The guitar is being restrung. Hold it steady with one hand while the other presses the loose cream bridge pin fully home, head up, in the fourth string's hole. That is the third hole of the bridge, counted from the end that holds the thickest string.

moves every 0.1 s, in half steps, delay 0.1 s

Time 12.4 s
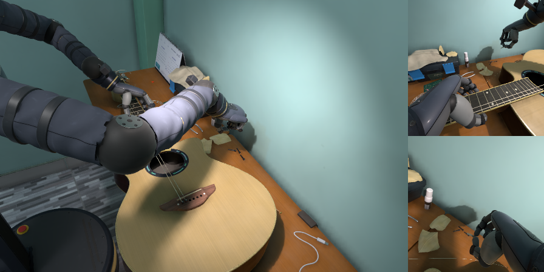C540 R522639412508600504583491555000t517536606i519553608m506545563r490542556l478542551e469576323 L451650443527582450412500452049t515488625i521424626m504425625r488425622l473426609e359606513

R464474413475482482500 Lt500498500i500501500m500501500r500505500l500502500
R464480411473480481500 Lt500492499i500504499m500501499
R464488411474480479500 Lt501486499i500507499m500502499
R464492413476482480500e461482429 Lt501484498i500508499m500503499
R464494413475482482500e458480432 Lr500502499
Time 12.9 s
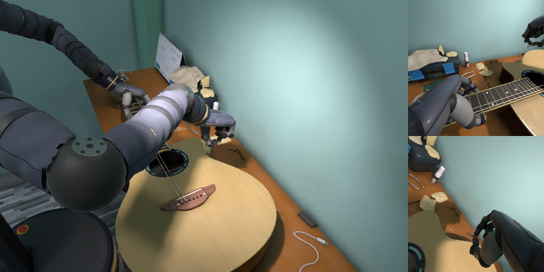C540 R513634388529595485570490570000t517536606i519553608m506545563r490542556l478542551e460571302 L451650443527582450412500452047t515487624i521424625m504425625r488428622l473428610e359606513

R465496415476482480500 Lt501484498i500509499m500505499r500503499
R466500418476482480500
R467506420476482480500 Lr500502500
R468512423476482480500
R473520431477484482500
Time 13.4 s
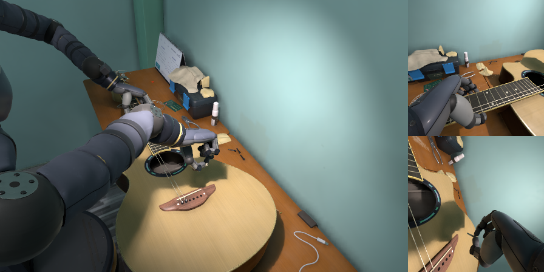C540 R504634365550582472556494583000t517536606i519553608m506545563r490542556l478542551e446569285 L451650443527582450412500452046t515486624i521425625m504426625r487429622l473428610e359606513

R478526446479486483500
R484532464484490487500
R490532481488492491500
R497524492494494493500
R498512499497498497500
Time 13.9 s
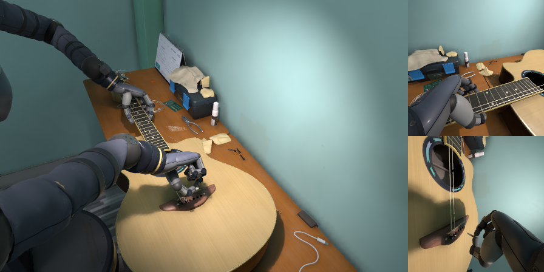C540 R501640356561572467547500588000t517536606i519553608m506545563r490542556l478542551e441569281 L451650443527582450412500452046t515486624i521425625m504426625r487429622l473428610e359606513

hold
R500500500 Lr501503499
hold
R498504499
R494514498
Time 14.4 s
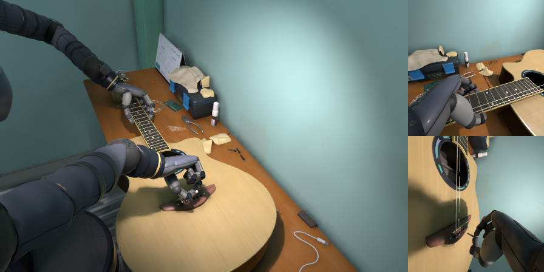C540 R501641356562571467547500588000t517536606i519553608m506545563r490542556l478542551e442570281 L451650443527582450412500452046t515487624i521425625m504426625r488429622l473428610e359606513

R494520498
R496518499
R496512499
hold
hold
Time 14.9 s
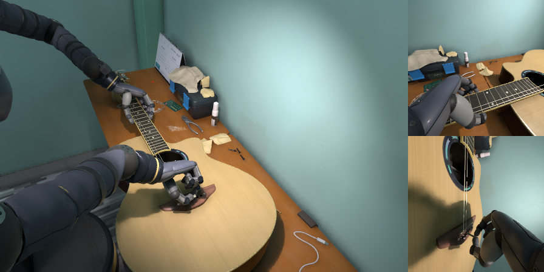C540 R500645356562571467547500588000t517536606i519553608m506545563r490542556l478542551e442571282 L451650443527582450412500452046t515487624i521425625m504426625r488429622l473428610e359606513

R500500500
hold
R500502500
hold
R500504500
R500504500
R500504500
R498504499
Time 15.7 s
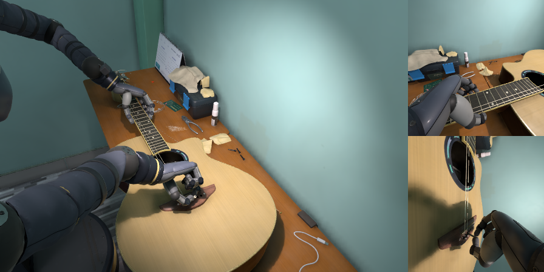C540 R500646356562571466547500588000t517536606i519553608m506545563r490542556l478542551e443571282 L451650443527582450412500452046t515487624i521425625m504426625r488429622l473428610e359606513

R498504499
hold
hold
hold
R495500502495500490500
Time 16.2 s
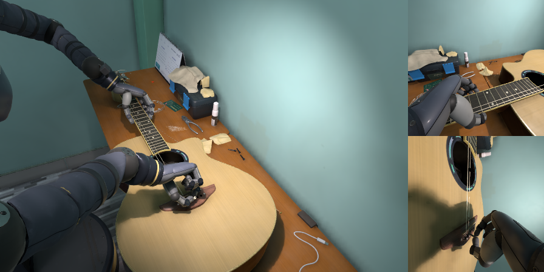C540 R500647356562571466547500588000t517536606i519553608m506545563r490542556l478542551e443571282 L451650443527582450412500452046t515487624i521425625m504426625r488429622l473428610e359606513

R491500505488500480500
R489502506487500478500
R491502505489500479500t500504498r500501500
R492502503491500484500t500502499i501497498m500499502r500500501l501500501
R495502502495500490500m500499503r500500502l501499502
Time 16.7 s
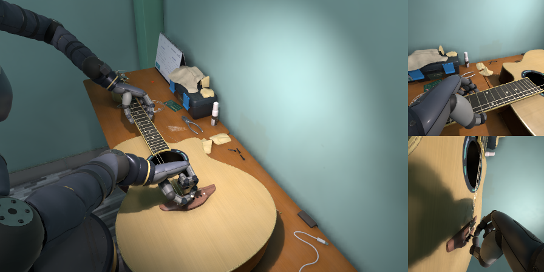C540 R499647357573556461547500588000t517536606i519553608m506545563r490543556l478542551e446576286 L451650443527582450412500452046t515487624i521425625m504426625r488429622l473428610e359606513

R497502501498500495500m500499504r500499503l501499503
hold
hold
hold
Rt500501499i500498499
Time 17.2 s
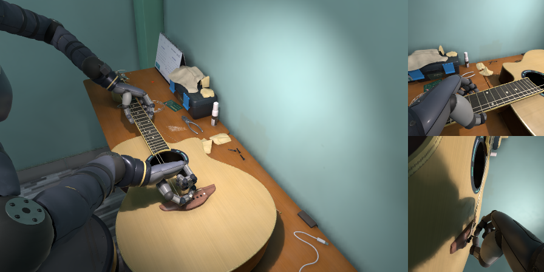C540 R498647357574553460547500588000t517536606i519553608m506544567r490542559l479541554e447576287 L451650443527582450412500452046t515487624i521425625m504426625r488429622l473428610e359606513

Rt499500500i500499500
Rt500498500i500502500 Li499509499r500502499l501501500
Rt500497500i500503500
Rt501496500i500506500
Ri499508500m500500503r500499503l500499502
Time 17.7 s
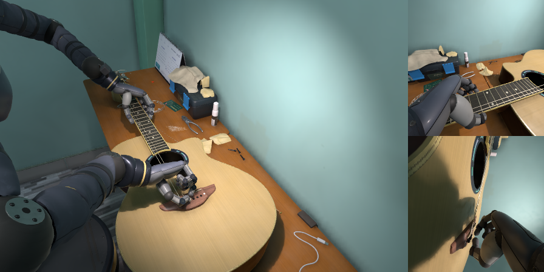C540 R498647357574554460547500588002t517533606i519556608m506544567r490542559l479541554e447576287 L451650443527582450412500452046t515487624i521425626m504426625r488429621l473428610e359606513

Rt500499500m500499505r500499505l500498503
Rm500500505r500499505
Ri499501500m500500504r500499503l500499502
Rr500500502l500500502
hold
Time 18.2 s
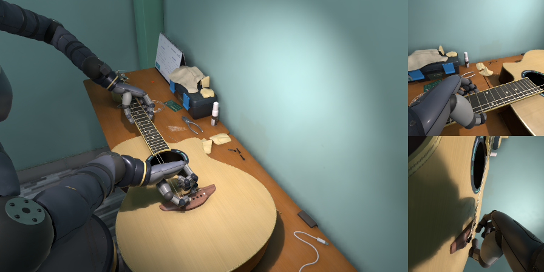C540 R498647357574554460547500588006t517532606i518562608m506543574r490541566l478539558e447576287 L451650443528582450412500452046t515487624i521425626m504426625r488429621l473428610e359606513

Rm500500501
Rl500500501
R500496500501500503500
R500488500505500510500
R504484501510500519500
R507486503515500527500 Ll500500499
R510494506516500530500
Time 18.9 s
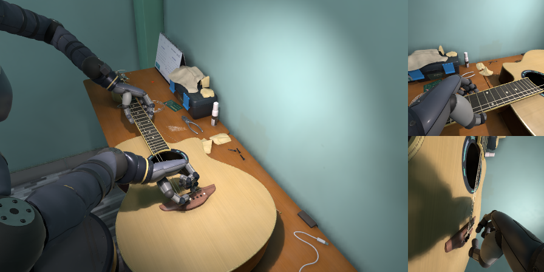C540 R499645357567565464547501588006t517532606i518562608m506543574r490541566l478539559e444573284 L451650443528582450412500452046t515487624i521425626m504426625r488429621l473428609e359606513

R510504508515500527500
R508510507513500522500
R506514502507500514500
R502512501504500506500
R500510500
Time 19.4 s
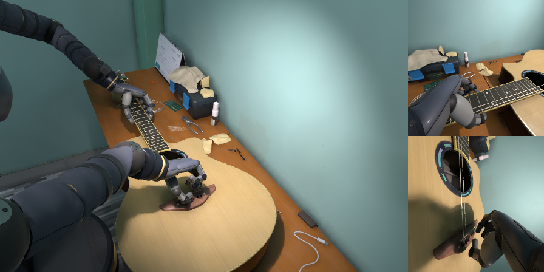C540 R500648359554578470547501588006t517532606i518562608m506543574r490541566l478539559e444571283 L451650443528582450412500452046t515487624i521425626m504426625r488429621l473428609e359606513

R499508502
R500510500
R500512500
R500512500t502499502
R501512498t503498503
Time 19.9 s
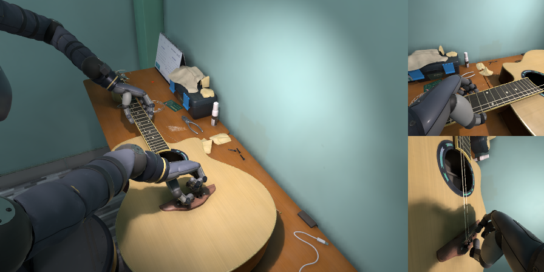C540 R500649359554579471547500588005t515533605i518562608m506543574r490541566l478539559e444572284 L451650443528582450412500452046t515486624i521425626m504426625r488428621l473427609e359606513

Rt504498503
Rt505498503
hold
Rt506497504
R501508498 Lt500492499i500505499m500502499r500501500
R499500497t507497504 Lt500501500i500501500m500501500r500501500
R496484499 Lt500502500i500498500m500499500r500498500l500498500
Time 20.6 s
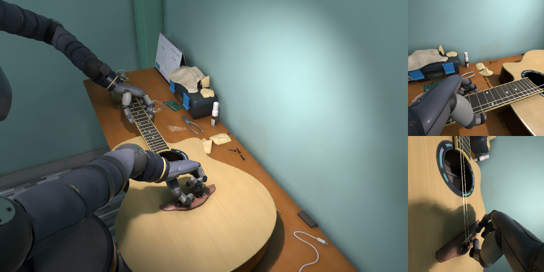C540 R500648359554579471547500588006t517532606i518562608m506543574r490541566l478539559e444572283 L451650443528582450412500452048t515487624i521424626m504425625r487428622l473427609e359606513

R493466502t506497503 Lt500502500i500497500m500497500r500497500l500497500
R489448506t501499501 Lt500503500i500496500m500496500r500495500l500495500
R481438510t497501499 Lt500506500i500491500m500490500r500488500l500488500
R476438512t496502498 Lt500513500i500485500m500483500r500483501l500483499
R473440515t497502498 Lt500510500i500487500r500483500
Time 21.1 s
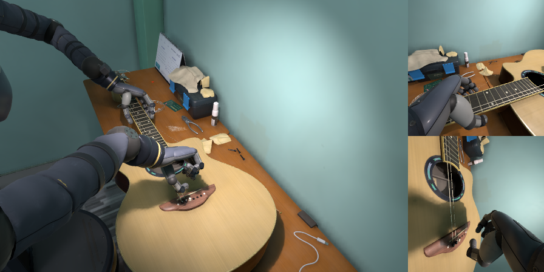C540 R495634362554579471547500588007t519531608i518562608m506543574r490541566l478539559e441568280 L451650443527582450412500452073t515498625i521410626m504411626r487412622l473410608e359606513

R473446515
R473454515 Lt500501500r500496499
R478464513 L500494500l500498500
R483474510 L500484500
R489486506 L500466500l500498499
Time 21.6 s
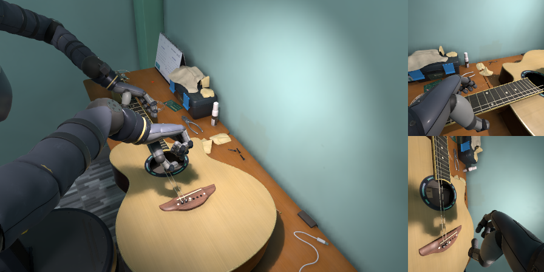C540 R490624365554579471547500588006t518532607i518562608m506543574r490541566l478539559e440567280 L451649443527582450412500452080t515501624i521406626m504406625r487405621l473406607e360606513

R497494503 L500446500
L500428500l499497499
R500500500 L500418500
L500420500
L500430500
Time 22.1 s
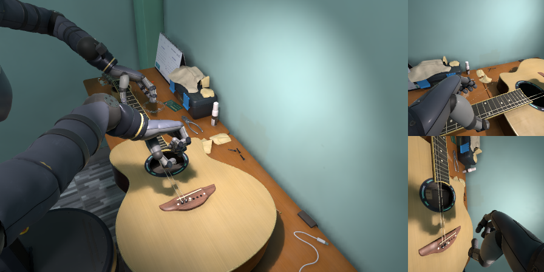C540 R489623365554579471547500588006t518532607i518562608m506543574r490541566l478539559e440567280 L451630443528582450412500452080t515501624i521406626m504406625r487405621l472404607e363598516

L500444500
L500458500
L500474500
hold
L500498500
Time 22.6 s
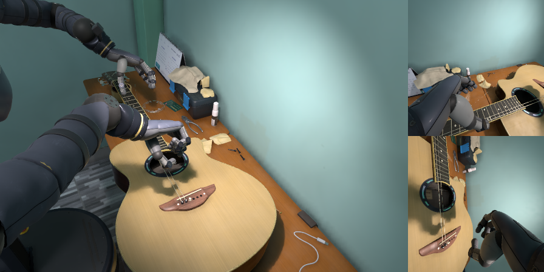C540 R489623365554579471547500588006t518532607i518562608m506543574r490541566l478539559e440567280 L451620443527582450412500452080t515501624i521406626m504406625r487405621l472404607e366593517

hold
hold
hold
hold
hold
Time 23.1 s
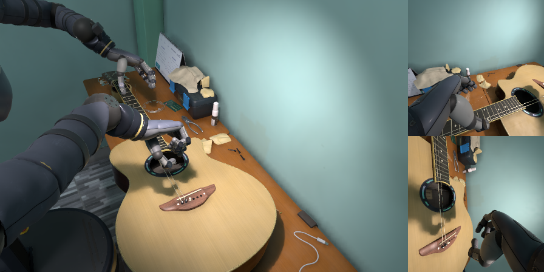C540 R489623365554579471547500588006t518532607i518562608m506543574r490541566l478539559e440567280 L451620443527582450412500452080t515501624i521406626m504406625r487405621l472404607e366593517

hold
hold
hold
hold
hold
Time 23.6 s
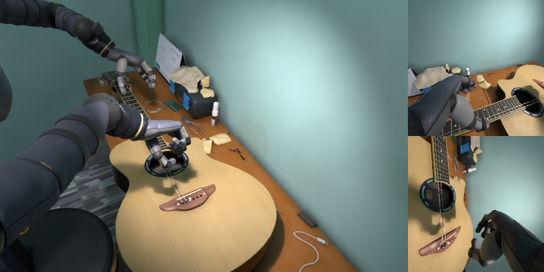C540 R489623365554579471547500588006t518532607i518562608m506543574r490541566l478539559e440567280 L451620443527582450412500452080t515501624i521406626m504406625r487405621l472404607e366593517

done
